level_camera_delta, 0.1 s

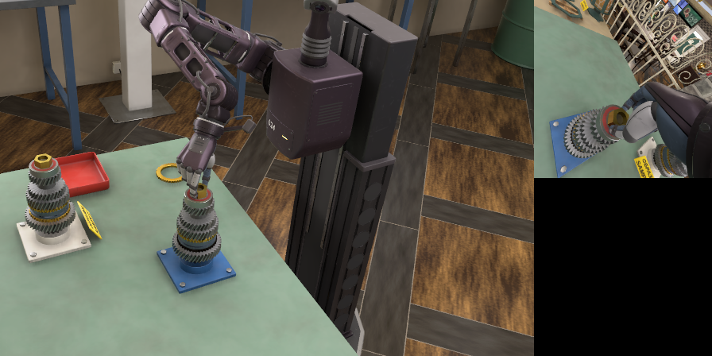R -67 770 1027, 0 100 0, -40 0 -92, 15, tips 14 19 104, 12 58 105, 5 37 54, -8 34 49, -18 33 44. Base. Camera 992, 6 58 81, 100 -10 0

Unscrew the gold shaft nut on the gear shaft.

R499500502500460500485t500526491i504476491m500501498r500501499l500501498 B500500500
